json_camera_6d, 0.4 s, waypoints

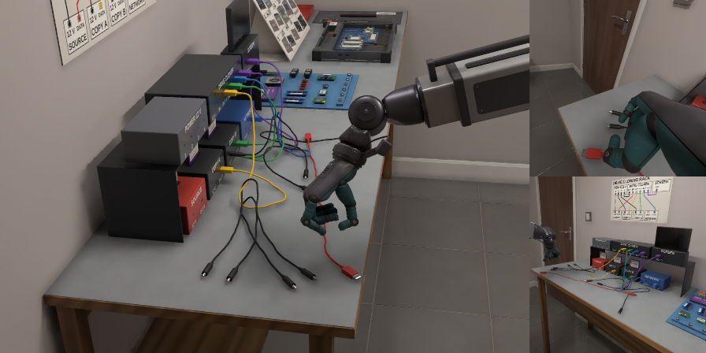R 126 107 1303, 18 97 13, -95 21 -23, 9, tips 18 28 104, 18 68 105, 7 36 86, -9 31 78, -18 32 70. Base. Camera 777, -4 -89 -46
{"arm": {"position": [0.126, 0.107, 1.303], "rotation": [0.252, 0.085, -0.964, -0.951, 0.207, -0.231], "gripper": 0.009, "thumb": [0.018, 0.028, 0.104], "index": [0.018, 0.068, 0.105], "middle": [0.007, 0.036, 0.086], "ring": [-0.009, 0.031, 0.078], "little": [-0.018, 0.032, 0.070]}, "base": [0.000, 0.000, 0.000]}

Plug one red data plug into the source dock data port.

{"arm": {"position": [0.150, 0.128, 1.317], "rotation": [0.615, -0.037, -0.788, -0.721, 0.379, -0.580], "gripper": 0.009, "thumb": [0.017, 0.028, 0.104], "index": [0.018, 0.067, 0.105], "middle": [0.006, 0.036, 0.086], "ring": [-0.009, 0.031, 0.077], "little": [-0.018, 0.032, 0.070]}, "base": [0.000, 0.000, 0.000]}
